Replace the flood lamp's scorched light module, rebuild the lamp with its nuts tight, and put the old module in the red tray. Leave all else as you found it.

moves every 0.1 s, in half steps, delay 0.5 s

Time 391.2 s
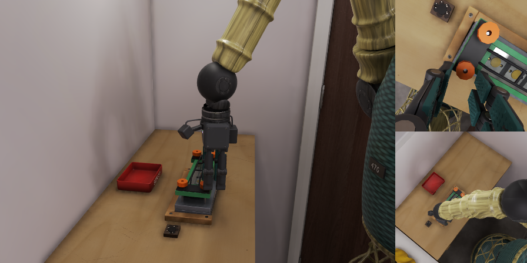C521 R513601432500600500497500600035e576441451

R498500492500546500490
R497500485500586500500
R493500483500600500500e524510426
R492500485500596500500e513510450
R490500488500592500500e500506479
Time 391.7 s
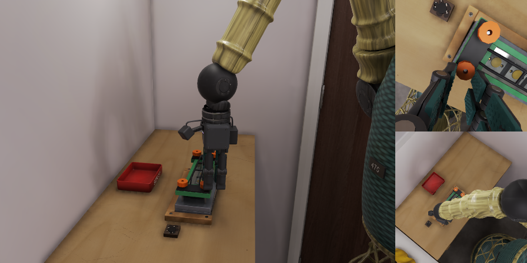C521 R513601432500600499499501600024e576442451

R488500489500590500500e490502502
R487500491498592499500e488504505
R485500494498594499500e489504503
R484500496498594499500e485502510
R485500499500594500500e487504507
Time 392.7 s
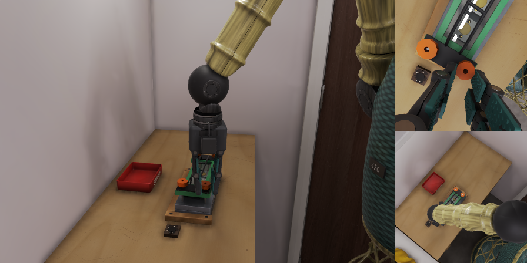C521 R507601427500600500599500487024e576445437

R513500493500422500500e482492567
R514500496499414502500
R510498498499440502500
R508498498500456500500
R508500498500460500500
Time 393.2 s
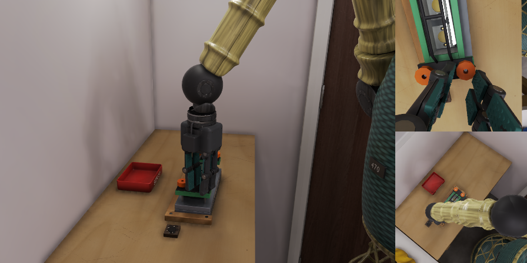C521 R505601428500600500581500442034e574445440

R506500501500462500500
R508500502500460500500
R512500502500434500500e483502552
R516500504502402501500e474504582
R514500512502386501500
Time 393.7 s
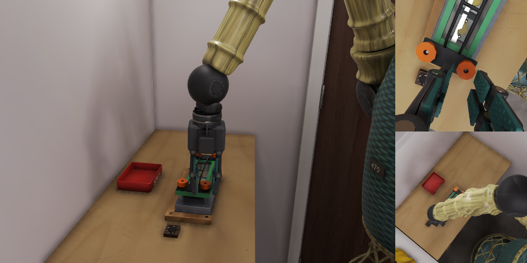C521 R508601427500600499600500503032e570444455

R513500518500384500500
R511500517500382500500e466524609
R507498517502384501500e465530608
R501498514502416501500e474526579
R501500507500458500484e485516540
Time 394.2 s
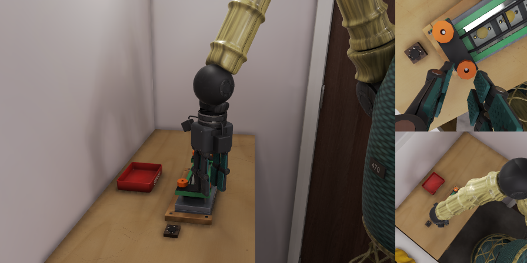C521 R511601428499600500573501569032e566445471

R501500494500522500500
R500500484501582498500e524476422
R495500479501614498500e531472396
R503500504499464502500
R503500511499414502500
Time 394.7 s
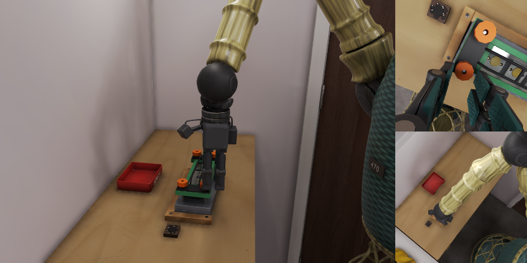C521 R513601432500600499499501600032e559450493

hold
hold
R500498496502500501490
R500498496502508501500
R499498497500522500500
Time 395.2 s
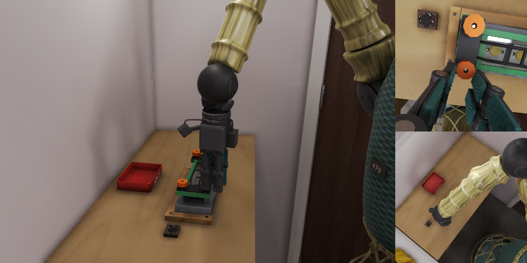C521 R513601431500600499513501599024e561449489

R498498495500534500500
R501500498500494500500
hold
hold
hold
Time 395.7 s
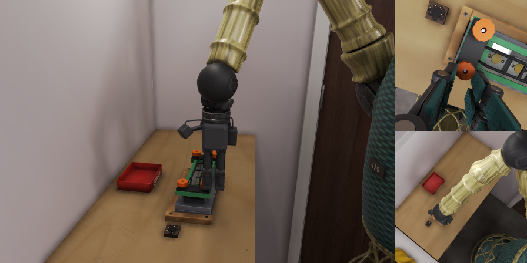C521 R513601431500600499511501599023e560449490

hold
R501500498500500500500
hold
hold
hold
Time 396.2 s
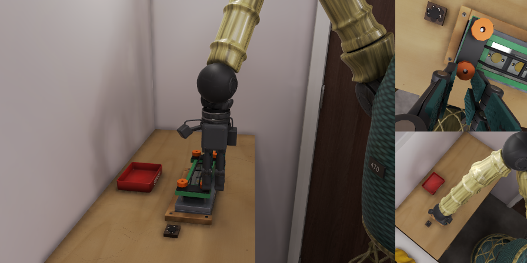C521 R513601431500600499512501599023e561449489

R501500498500498500513
R501496498
R500484500
R497472501500498500500
R490468502500492500500
R477470501502484501500
R454484500502468501500
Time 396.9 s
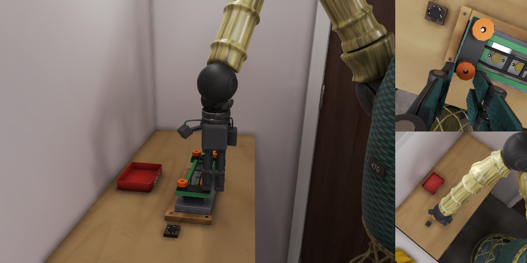C521 R513601431500600499512501599037e561449489

R436498502500454500503e448544550
R421508503500448500500e436556552
R419510502500446500503e440558545
R440508502500458500500e454546530
R460504499502470501500e472530519
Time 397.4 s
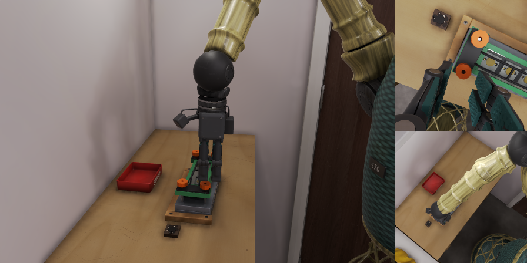C521 R509594431499600500502500600037e563448493

R482502499501486503500
hold
hold
R501498498500500500500
hold
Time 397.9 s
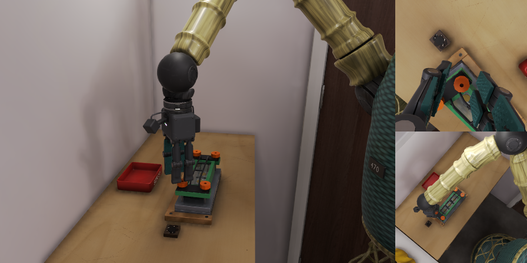C521 R491596432501600499460501592040e549461505

hold
R502510501500506500494
R503520499500510500500
R501524498
R498522499
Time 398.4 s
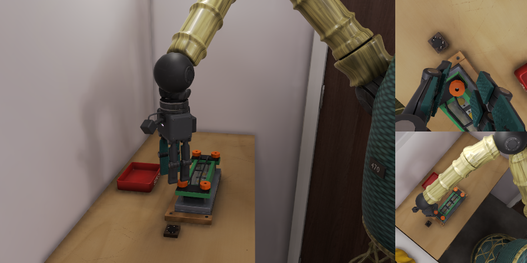C521 R490596432500600499456500590040e547463506

R500512500
R500504500500500500482
hold
hold
hold
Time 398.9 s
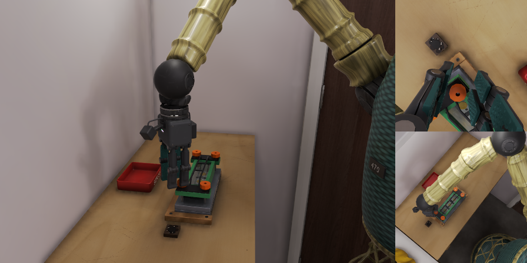C521 R490600432500600500460500592034e546463504

R500498500500502500500
R500498500500510500490
R499498502500522500500
R500498504500530500500
R500498504500534500500e509488484
R500498504500528500500
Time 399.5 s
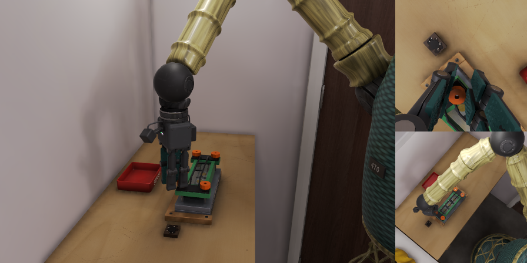C521 R490601432500600500460500592024e545464503

R501498503500520500500
R502498501500514500500
R502498501500514500500
R502498501500514500500
R502498501500514500500
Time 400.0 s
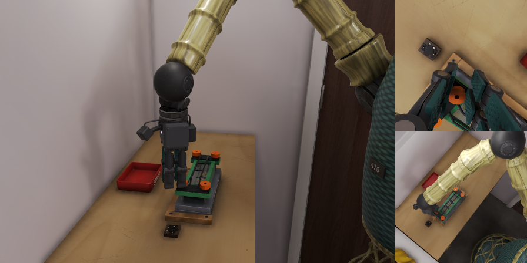C521 R489601433500600499483501599023e547461500

R502500501500514500500
R501500498500496500500
hold
hold
hold
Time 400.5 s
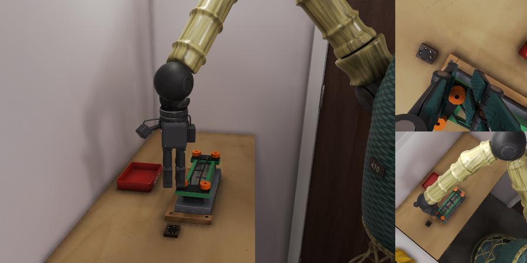C521 R489601434500600499494501600023e548459497

hold
R501500498500498500513
R501496498
R500482500500498500500
R499468497500494500500
R501466489500476500503
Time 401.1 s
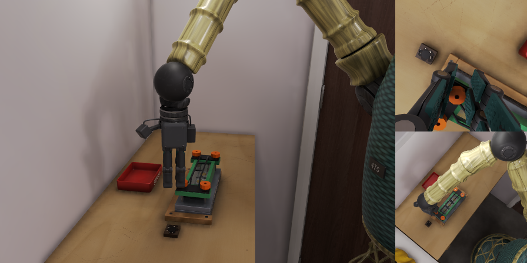C521 R489601434500600499493501600023e548459497

R501474478500460500505e492514528
R500488475501454498500
R499500477500454500503
R500504475500452500500
R502508471502446501503e472530510
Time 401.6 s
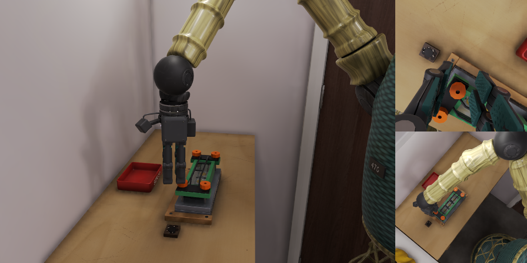C521 R489596433499600499489501599039e550458499

R499522463502430501500
R499538456500416500500
R500560454500414500500e438564496
R499574459500422500500e438568489
R500566470499442502500e452556488
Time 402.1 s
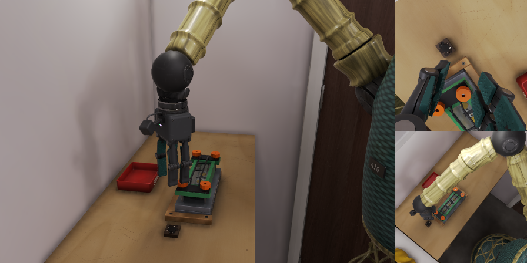C521 R489595427500600500447500585047e546463504

R500548479499460502500e469538490
R501522489499480502500
hold
hold
hold
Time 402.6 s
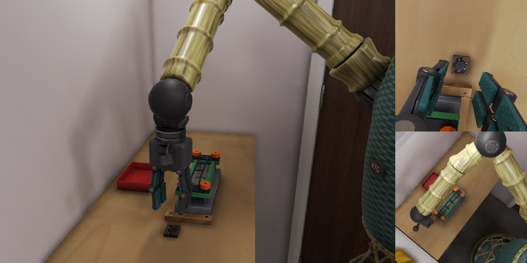C521 R489609416501600500404500528048e532477503

R504516502
R504532502
R504536502
R500530500
R500518500
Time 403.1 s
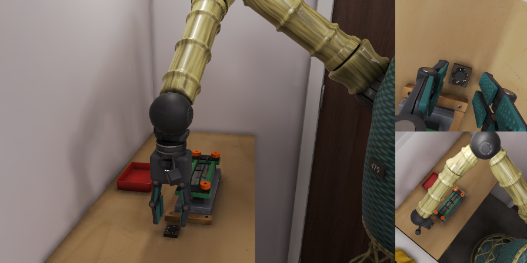C521 R489613414500600500401500516048e528482502

R500506500500500500479
hold
hold
hold
hold
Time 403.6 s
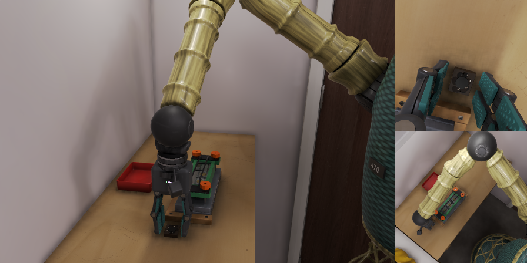C521 R490620414500600500401500516048e526485499

hold
R500486500500500500493
R499470502
R498452508500500500504e516486529
R496440516
R487426529
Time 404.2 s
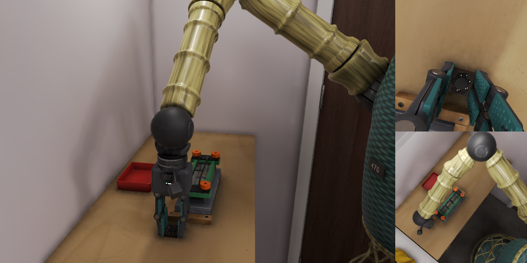C521 R489621414500600500401500516032e526485499

R480420541
R478430549e533486561
R477448556501500498500e525498559
R472474565e520506556
R467496573e514512555
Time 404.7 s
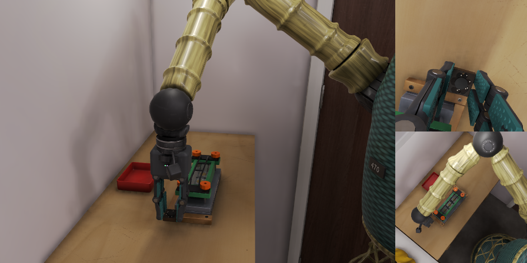C521 R488607418499600499401500516032e531480507

R463514582e509522555
R459526589e508528557
R460532592e508532557
R460532592e508530552
R460530592e509532550
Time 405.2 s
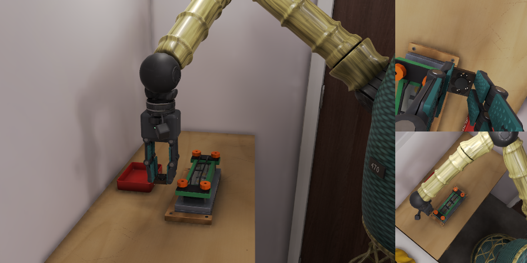C521 R482596432500600499401500516032e538479520

R460530592e508532548
R462528584e507530542
R468524572e507524533
R477518551e506518523
R485510533e503512515
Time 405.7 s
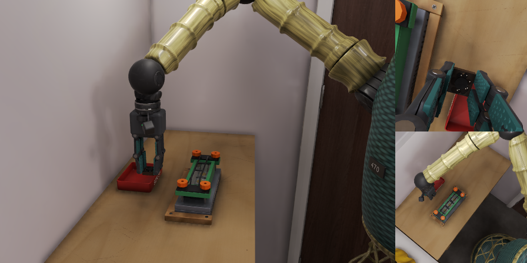C521 R471603457501600499401501516032e540486535

R494504515e501506507
R498500504
hold
hold
hold
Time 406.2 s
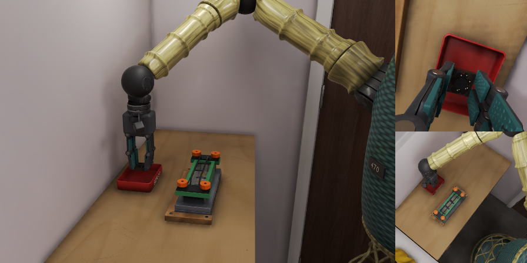C521 R463610476500600499401501516032e542494546

hold
R501512498
R499524497
R499536497
R499540497
R499534497
R501524498
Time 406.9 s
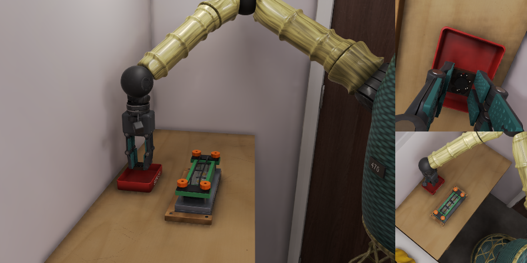C521 R463610477500600499401500516032e542495547

hold
R500502500
R500502500
hold
hold
